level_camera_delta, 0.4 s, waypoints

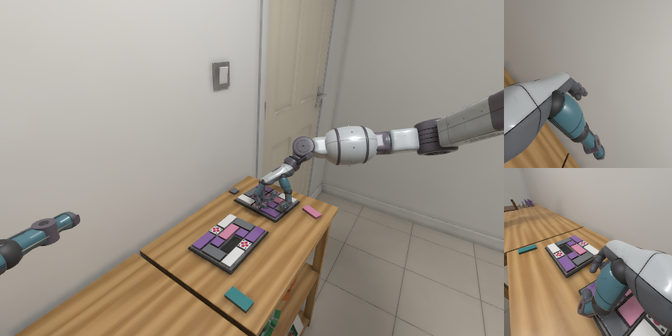R 86 549 741, 1 84 -54, -100 -1 -3, 26, tips 24 26 133, 25 90 135, 9 54 92. L -299 212 239, -5 9 99, 100 -8 6, 119, tips 21 13 152, 30 -130 154, 6 -130 154. Camera 596, 1 46 89, 100 -2 0

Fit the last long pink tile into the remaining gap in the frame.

R642512535499443499501i500500500m500500500 L500500500t500500500
